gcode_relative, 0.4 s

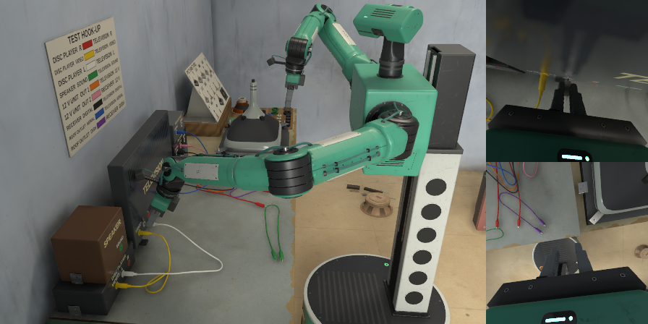R 373 -197 270, 15 0 -99, 0 -100 0, 30. L 770 344 72, 48 0 -87, -1 -100 0, 10. Base. Camera 357 1402 809, 11 -89 -44, -99 -11 -2

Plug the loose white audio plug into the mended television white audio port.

T2 G91 G1 X7.4 Y-0.2 Z0.9 A0.2 B0.3 C0.1 S0.0
